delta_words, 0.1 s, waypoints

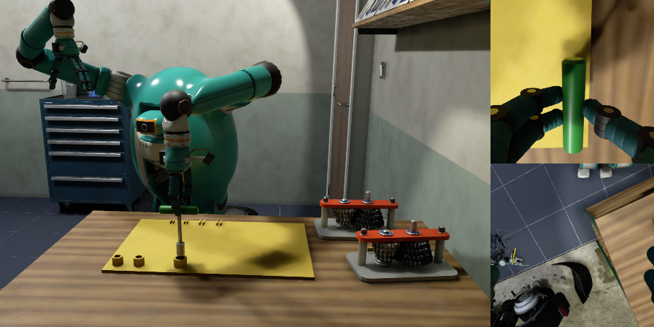R -562 106 1424, 0 100 0, 90 0 -44, 126, tips 0 -75 146, 12 74 147, -12 74 147. L -150 349 970, 0 100 -1, -12 -1 -99, 14, tips 0 17 145, 12 -15 146, -12 -13 146. Base. Camera 507, 0 24 97, 100 -1 0

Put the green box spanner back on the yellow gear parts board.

R up 1 away 1 tipaway 0 L left 2 down 4 away 1 close 14t500476488i500521490m500518491 B500500500
